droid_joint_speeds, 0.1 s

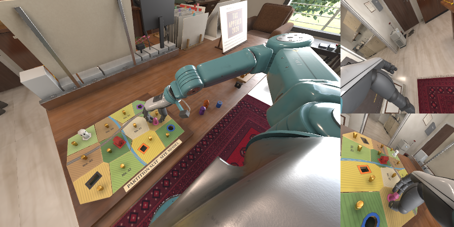R joints 107 69 -104 137 59 -46 38, 451 -174 46, 2 5 -100, 74 67 5, 24, tips 15 28 124, 24 67 125, 6 66 125. L joints 119 145 -35 119 104 -114 13, 95 539 309, 0 0 -100, -78 -63 0, 96, tips 15 12 123, 21 -106 124, 4 -106 125. Torso joints 153. Base. Head -39 52. Camera 199 -48 437, 48 -39 -78, -63 -78 0

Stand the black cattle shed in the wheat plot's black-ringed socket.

[0.02, 0.01, 0.01, 0.01, 0.04, -0.02, -0.01, 0.75, 0.000, 0.000, 0.000, 0.000, 0.000, 0.000, 0.000, 0.000, 0.000, 0.00, 0.00, 0.00, 0.00, 0.00, 0.00, 0.00, 0.00, 0.000, 0.000, 0.000, 0.000, 0.000, 0.000, 0.000, 0.000, 0.000, 0.000, 0.000, 0.000, 0.00, 0.00, 0.00]
